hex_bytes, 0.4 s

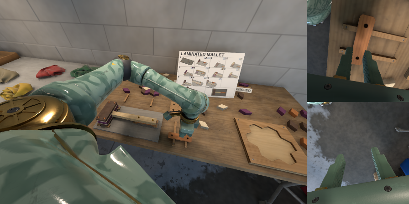R 518 407 -125, 0 100 0, 67 0 75, 48. L 136 474 256, -1 100 1, 23 0 97, 20. Base. Camera 554, 0 72 69, 100 0 0

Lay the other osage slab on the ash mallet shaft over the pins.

8008008008008008009088018258AD80280480A832800800800
